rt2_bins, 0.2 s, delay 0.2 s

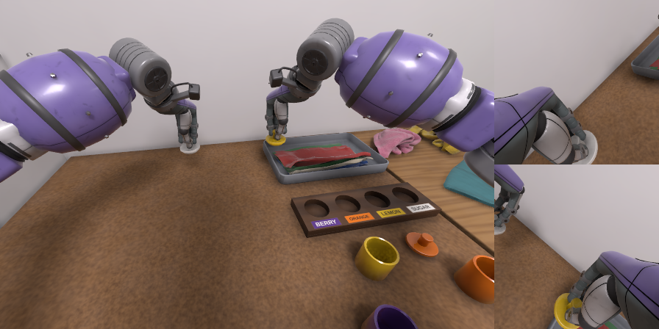R 651 -180 138, 3 0 -100, 99 13 3, 8, tips 16 34 124, 22 57 126, 4 56 125, -12 51 122. L 695 36 114, 3 0 -100, -96 27 -3, 7, tips 15 -33 124, 21 -53 125, 4 -57 126, -12 -50 122. Base. Head -11 35. Camera 213 -17 366, 80 -16 -58, -20 -98 0

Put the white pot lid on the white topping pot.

0 119 121 129 128 128 126 255 128 128 128 128 128 128 128 128 128 128 128 128 108 129 131 128 127 116 255 128 128 128 128 128 128 128 128 128 128 128 128 128 128 128 128 128
